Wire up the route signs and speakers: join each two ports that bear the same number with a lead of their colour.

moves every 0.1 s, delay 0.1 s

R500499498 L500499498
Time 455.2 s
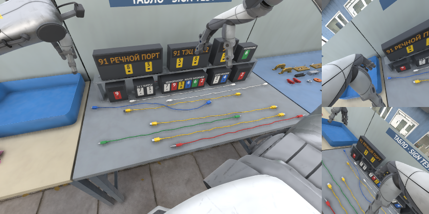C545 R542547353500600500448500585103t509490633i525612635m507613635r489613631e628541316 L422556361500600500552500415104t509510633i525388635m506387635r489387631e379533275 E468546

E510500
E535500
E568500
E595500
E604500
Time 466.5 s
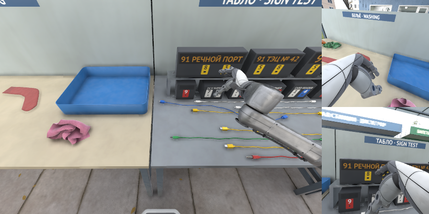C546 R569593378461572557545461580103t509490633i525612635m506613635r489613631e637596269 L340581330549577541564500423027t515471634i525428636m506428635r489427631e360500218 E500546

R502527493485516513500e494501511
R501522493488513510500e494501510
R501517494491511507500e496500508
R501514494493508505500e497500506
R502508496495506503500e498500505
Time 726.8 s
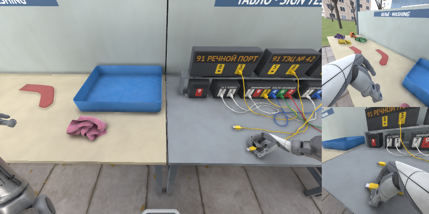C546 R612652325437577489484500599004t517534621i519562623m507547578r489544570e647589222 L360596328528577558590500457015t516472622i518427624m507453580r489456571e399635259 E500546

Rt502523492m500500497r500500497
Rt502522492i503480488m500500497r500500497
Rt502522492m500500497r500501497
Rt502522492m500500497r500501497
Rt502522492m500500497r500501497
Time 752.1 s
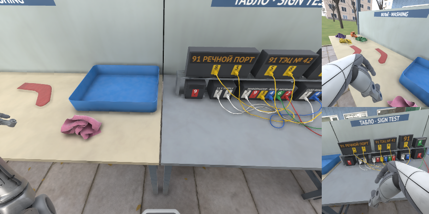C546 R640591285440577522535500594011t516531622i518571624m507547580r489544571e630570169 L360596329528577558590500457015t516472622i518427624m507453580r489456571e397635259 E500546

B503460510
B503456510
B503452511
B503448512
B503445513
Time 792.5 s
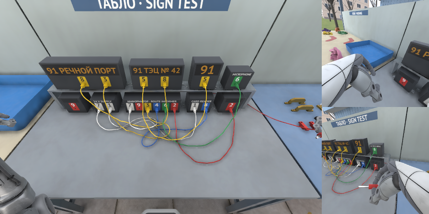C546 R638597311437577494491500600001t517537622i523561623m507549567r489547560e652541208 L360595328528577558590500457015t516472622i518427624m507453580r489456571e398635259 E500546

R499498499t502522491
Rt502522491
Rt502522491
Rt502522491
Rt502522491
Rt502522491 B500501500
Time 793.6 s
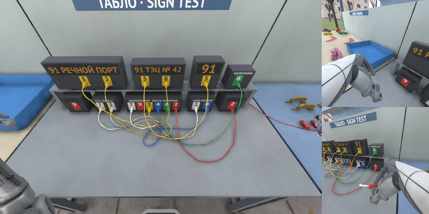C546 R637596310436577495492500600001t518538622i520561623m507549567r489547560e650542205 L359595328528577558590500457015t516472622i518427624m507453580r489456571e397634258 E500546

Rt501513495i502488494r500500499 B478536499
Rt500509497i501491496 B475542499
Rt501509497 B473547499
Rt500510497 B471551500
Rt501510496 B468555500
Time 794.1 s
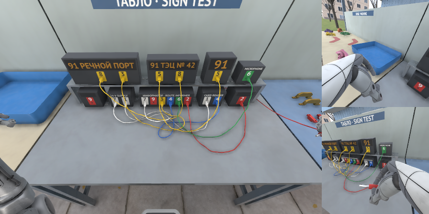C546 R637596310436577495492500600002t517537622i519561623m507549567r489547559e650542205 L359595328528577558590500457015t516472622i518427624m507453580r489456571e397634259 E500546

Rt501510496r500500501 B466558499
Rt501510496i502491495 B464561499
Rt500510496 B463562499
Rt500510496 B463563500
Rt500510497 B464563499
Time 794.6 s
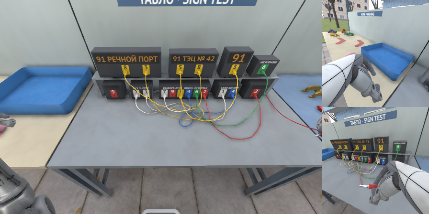C546 R637596310436577495492500600002t517537622i519561623m507549567r489547560e651542206 L360595328528577558590500457015t516472622i518427624m507453580r489456571e398634259 E500546

Rt500510497 B464563499
Rt500510497 B464561499
Rt500510497 B465559500
Rt500510497 B467556500
Rt500510497 B469553499
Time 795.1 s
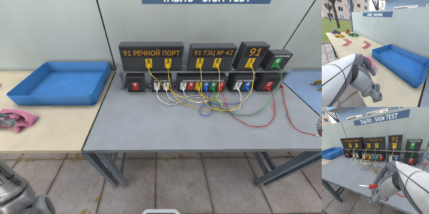C546 R638596311436577495492500600002t517537622i519561623m507549567r489547560e652542206 L360595328528577558590500457015t516472622i518427624m507453580r489456571e398634259 E500546

Rt500510497 B472549499
Rt500510496 B475544499
Rt500510496 B478538500
Rt500510497 B481532500
Rt500510497 B484526500
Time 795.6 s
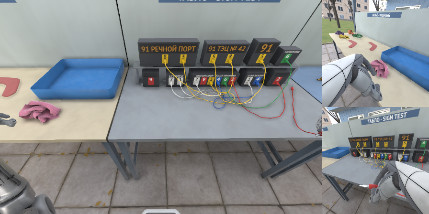C546 R638596311436577495492500600002t517537622i519561623m507549567r489547560e652542206 L360596329528577558590500457015t516472622i518427624m507453580r489456571e399634259 E500546

Rt500510497 B488520499
Rt500510497 B492514500
Rt500510497 B496507500
Rt500510496 B504504500
Rt500510496 B517506500
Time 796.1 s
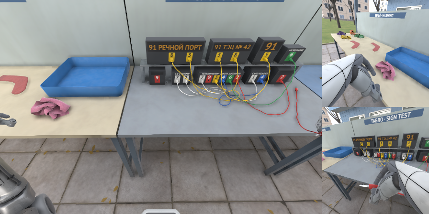C545 R638596311436577495492499600002t517537622i519561623m507549567r489547560e652542206 L360596329528577558590500457015t516472622i518427624m507453580r489456571e399634260 E500546

Rt500510496 B531511500
Rt500510497 B543515500
Rt500510497 B551519500
Rt500510497 B555520500
Rt500510497 B554520500
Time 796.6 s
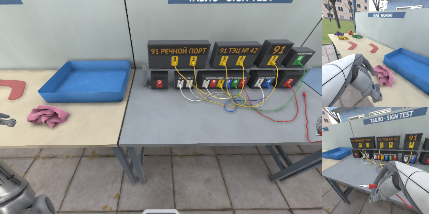C546 R637596311436577495492499600002t517537622i519561623m507549567r489547560e651542206 L359595329528577558590500457015t516472622i518427624m507453580r489456571e398635259 E500546

Rt500510497 B548518500
Rt500510497 B538514500
Rt499510496 B525509500
Rt499510496 B511504501
Rt499510496
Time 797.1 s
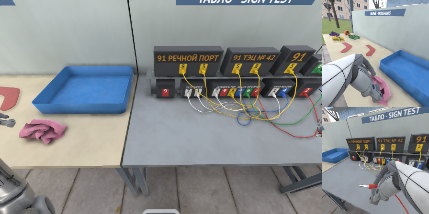C546 R638596310436577495492500600002t517537622i519561623m507549567r489547560e652542203 L360596327528577557590499457015t516472622i518427624m507453580r489456571e398634257 E500546

Rt499510497
Rt499510497
Rt499510497
Rt499510497
Rt499510497
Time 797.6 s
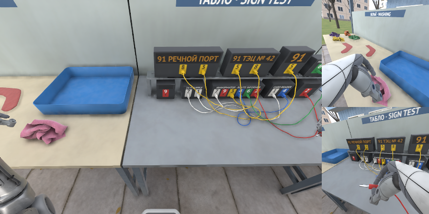C546 R637596311436577495492500600002t517537622i519561623m507549567r489547560e651542206 L360595328528577558590500457015t516472622i518427624m507453580r489456571e398634259 E500546

Rt499510496
Rt499510496
Rt499510496
Rt499510497
Rt499510497e500509498
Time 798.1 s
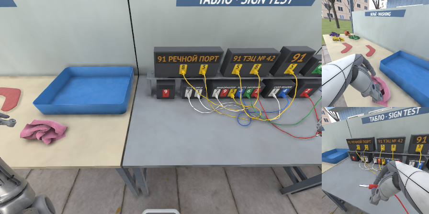C546 R637596311436577495492500600002t517537622i519561623m507549567r489547560e651542206 L360595328528577558590500457015t516472622i518427624m507453580r489456571e398634259 E500546

Rt499510497e501522497
Rt499510497e500533494
Rt499510496e499538497
Rt499510496e497543499 Le500500501
Rt499510496e496545502
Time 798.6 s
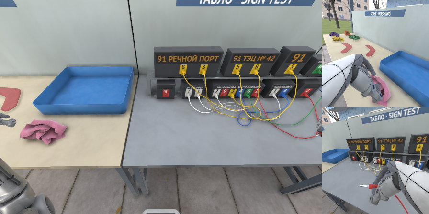C546 R637596311436577495492500600002t517537622i519561623m507549567r489547560e651554204 L360595328528577558590500457015t516472622i518427624m507453580r489456571e397634260 E500546

Rt499510497e494545505
Rt499510497e493546509
Rt499510497e492542511
Rt499510496
Rt499510496
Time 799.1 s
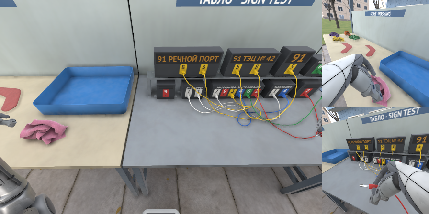C546 R637596311436577495492500600002t517537622i519561623m507549567r489547560e648578207 L360595328528577558590500457015t516472622i518427624m507453580r489456571e398635259 E500546

Rt499510496
Rt499510497
Rt499510497
R498500501500502500500t499510497
R495503508499506500500t499510497
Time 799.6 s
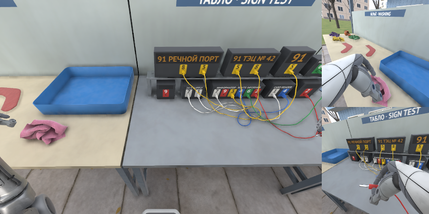C546 R637596311436577495492500600002t517537622i519561623m507549567r489547560e647579207 L360596328528577558590500457015t516472622i518427624m507453580r489456571e398635259 E500546

R491508516498512500500t499510496
R488513526497519500500t499511496i502490495
R484518532496524500500t499514495i502488494m500500501e500501501
R482520537496528499500t499516494i502486492e502499506
R480520540497530499500t500518493i503484491e502503513
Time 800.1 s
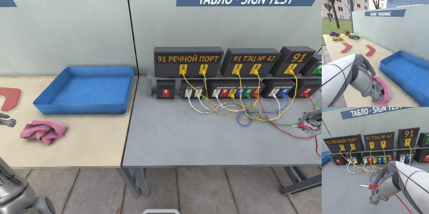C546 R632603324437577510522506597002t517537622i520561623m507549568r489547560e648579207 L360595328528577558590500457015t516472622i518427624m507453580r489456571e398634259 E500546

R479520540497530500500t500520491i504482489e500514523
R479520540497529500500t500522491i504480488e496530533
R479520541497530499500t500522491e490542544
R479520542497531499500t500522491
R478519542497531500500t500521490
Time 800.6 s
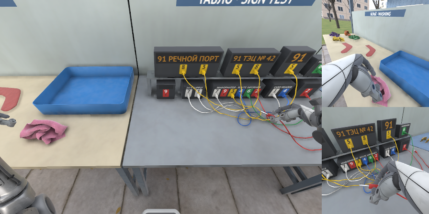C546 R623615347449579534568513572001t518538622i520561623m507549568r489547560e647589221 L360595328528577558590500457015t516472622i518427624m507453580r489456571e398635259 E500546

R478520542496530500500t500521490
R478520543496530499500t500521491
R478520543496530499500t500521491
R478520543495530500500t500521491
R478520543495529500500t500521491e453517571
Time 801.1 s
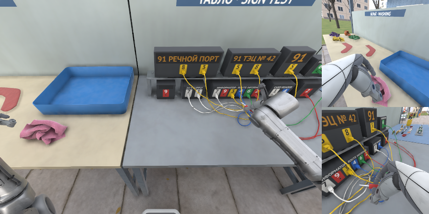C546 R613626370472582550595517525001t518538622i520561623m507549568r489547560e632610255 L360596328528577558590500457015t516472622i518427624m507453580r489456571e398634259 E500546

R479519542496528499500t500521491e452510567
R482518538496524499500t500521491e454504557
R487516532497516499500t500521491e463500543
R492515527499509499500t502522491e474497530
R497516524500505500500t502522491e481496522
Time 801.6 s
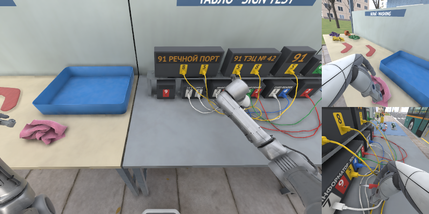C546 R606636390493586551597517485001t518538622i520561623m507549568r489547560e610615285 L360596328528577558590500457015t516472622i518427624m507453580r489456571e399634258 E500546

R499516523t502522491e485495518
R501513520t502522491i503479488
R501510514t502522491
R501504506t502522490
Rt502521491i503480488
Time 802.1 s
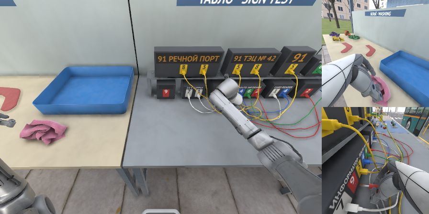C546 R605644400494586551597517482001t518538622i520561623m507549568r489547560e603613294 L360596328528577558590500457015t516472622i518427624m507453580r489456571e398634258 E500546

R500499499t501516494i502485492m500500499r500500499
Rt501510497i501490496
Rt501510496
Rt501511496
Rt501511496i502489494
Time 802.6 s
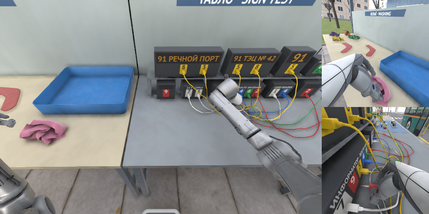C546 R605644400494586551597517482001t517537622i519562624m507549567r489547559e602613294 L360596328528577558590500457015t516472622i518427624m507453580r489456571e398634258 E500546

hold
R501498500
R501497504
R501497507
R500498506
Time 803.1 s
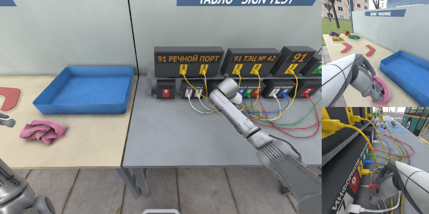C546 R605643402494586551597517482001t517537622i520561624m507549567r489547559e602612295 L360595328528577558590500457015t516472622i518427624m507453580r489456571e398634258 E500546

R500499504
R500499504
R500499503
R500499502
hold
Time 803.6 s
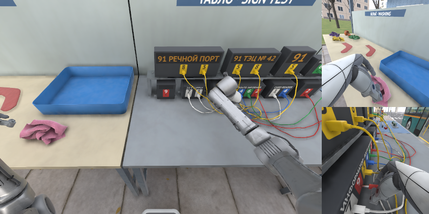C546 R605643404494586551597517482001t517537622i520561624m507549567r489547559e601611298 L360595328528577558590500457015t516472622i518427624m507453580r489456571e398634258 E500546

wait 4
R501499498
R502499498
hold
Rt501513496i501488494r500500501
Rt501515495i502486493
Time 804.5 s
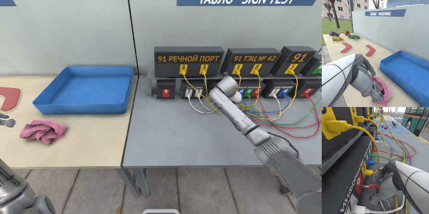C546 R606643404494586551597517482002t517537622i520561624m507549567r489547559e601611298 L360596328528577558590500457015t516472622i518427624m507453580r489456571e398634258 E500546

Rt502517493i503484491
Rt502522490i504480488m500500501
Rt504531484i506472480
R500498500499501500500t504534482i506470478
Rt504534482
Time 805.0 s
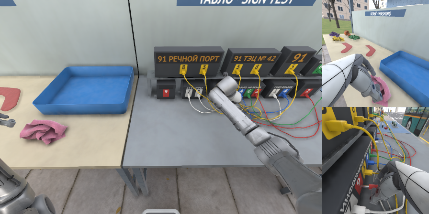C546 R606643404494586551597517482001t517537622i520560623m507549568r489547560e601611298 L360596328528577558590500457015t516472622i518427624m507453580r489456571e398634258 E500546

R501498500499502500500t504534482
R501499500499502500500t504534482
R501498500499502500500t504534482
R501498500499502500500t504534482
R501498501499502500500t504534482
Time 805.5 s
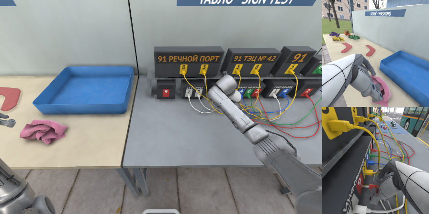C546 R606643405496587549597516480001t517537623i520560623m507549568r489547560e599610299 L360596328528577558590500457015t516472622i518427624m507453580r489456571e399634258 E500546

R501499504t504534482
R501499507t504534482
R502499509t504534482
R501498511t504534482
R500499512t504535481
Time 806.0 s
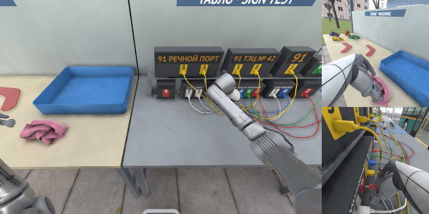C546 R605643407496587548596516478001t517537623i520560623m507549568r489547560e597608303 L360595328528577558590500457015t516472622i518427624m507453580r489456571e399634259 E500546

R499499513t504535481
R500499516t504534482
R500499515t504534482
R500499510t504534482
Rt504534482
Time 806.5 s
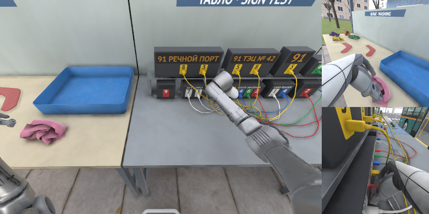C546 R605643412497588548596516478001t517537622i520559623m507549568r489547560e594606307 L360596328528577558590500457015t516472622i518427624m507453580r489456571e399634259 E500546

Rt504534482
Rt504534482
Rt504534482
Rt504534482
Rt504534482
R501498504t503527487i505478485m500499502r500499502
R502497498t501512496i501493496m500498507r500499505e506499498
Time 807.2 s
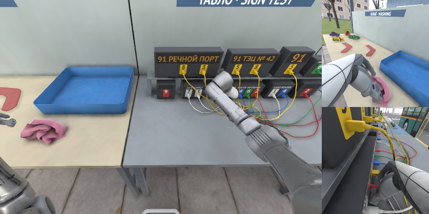C545 R605643413497587548596516478001t517537622i520559622m507549568r489547560e594606308 L360595329528577558590500457015t516472622i518427624m507453580r489456571e399635260 E500546

R503491492t500499500i499506501m500499507r500496508
R503484486t500497500i499508501r500497507
R502475473i499508501m500500503r500499506
R502471462t500499500i500503501m500500502
R506471454t500497500i500503500m500500502e524510474
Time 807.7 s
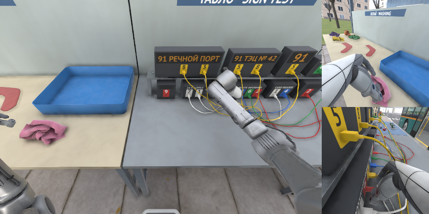C546 R606637405497587549596516478006t517535622i518567624m507547576r489543570e600608301 L360596327528577558590500457015t516472622i518427624m507453580r489456571e398634258 E500546

R511474448500501499500t499494500i499505500m500500504e527509470
R521478446501502498500e528509465
R531482448502503497500i499503500e529507462
R540485454502503496500t500499500e530503462
R546485461502504496500e530497465
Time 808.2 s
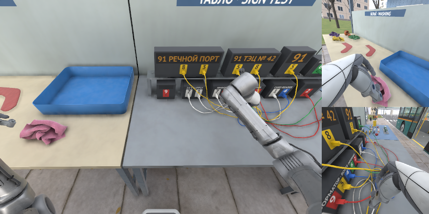C546 R614625380500586551596514476015t516529622i517573624m507547580r489544571e614613283 L360596328528577558590500457015t516472622i518427624m507453580r489456571e398634258 E500546

R552484469503505495500e529492468
R557484475504505494500e528489470
R559484478504505493500e526487472
R558484479504505493500e523486473
R554484481504505494500e520487475
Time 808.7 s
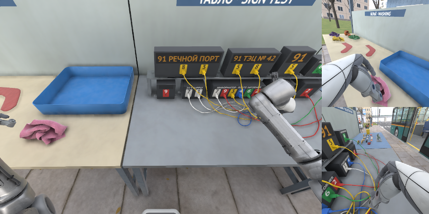C546 R642617364513582556595506469015t516529622i517573624m507547580r489544571e629609266 L360595328528577558590500457015t516472622i518427624m507453580r489456571e398634259 E500546

R549485482504505494500e517488478
R537489486503504495500e512491484
R525492491502503497500e507494490
R513495495
hold
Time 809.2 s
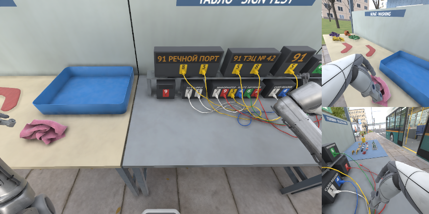C546 R665610357523577559593500463015t516529622i517573624m507547580r489544571e637603255 L360595328528577558590500457015t516472622i518427624m507453580r489456571e398634259 E500546

hold
hold
hold
hold
R498499499
hold
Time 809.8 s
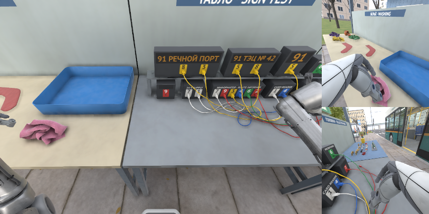C546 R666610356524577559593500462015t516529622i517573624m507547580r489544571e637603255 L360595328528577558590500457015t516472622i518427624m507453580r489456571e398634259 E500546

hold
hold
B500498500
B500491500
B500481500
B500470500
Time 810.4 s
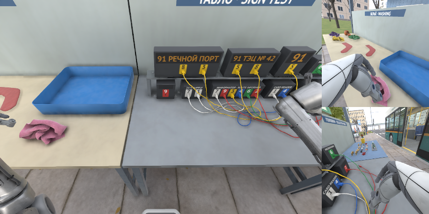C546 R666609356524577559593500462015t516529622i517573624m507547580r489544571e638603255 L360596328528577558590499457015t516472622i518427624m507453580r489456571e399634259 E500546

B500460500
B501451501
B501443501
B500438501
B500434500
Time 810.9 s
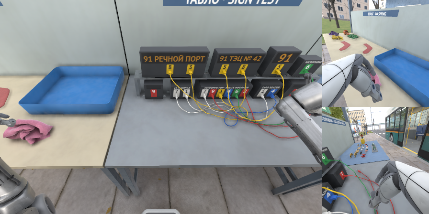C546 R666609356524577559593500462015t516529622i517573624m507547580r489544571e638603255 L360595328528577558590500457015t516472622i518427624m507453580r489456571e399634259 E500546

B500432500
B500431500
B500433501
B501436501
B501441500
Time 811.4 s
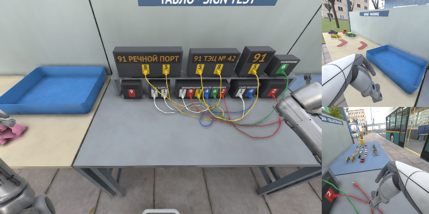C546 R666610356524577559593500462015t516529622i517573624m507547580r489544571e637603255 L360595328528577558590500457015t516472622i518427624m507453580r489456571e398634259 E500546

B500448500
B500456500
B500465500
B500475500
B500486501
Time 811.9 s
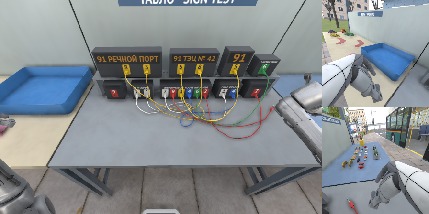C546 R665610356524577559593500462015t516529622i517573624m507547580r489544571e636603255 L359595328528577558590500457015t516472622i518427624m507453580r489456571e397634259 E500546

hold
hold
hold
hold
hold
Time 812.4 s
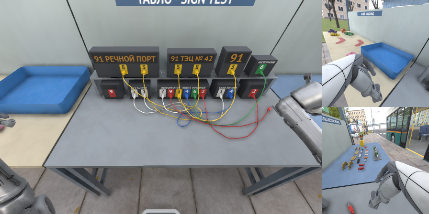C546 R666609356524577559593500462015t516529622i517573624m507547580r489544571e638603255 L360596328528577558590500457015t516472622i518427624m507453580r489456571e399634259 E500546

hold
hold
hold
R499505506t500501500i500498500
R500513514t500504499i501495498m500500499
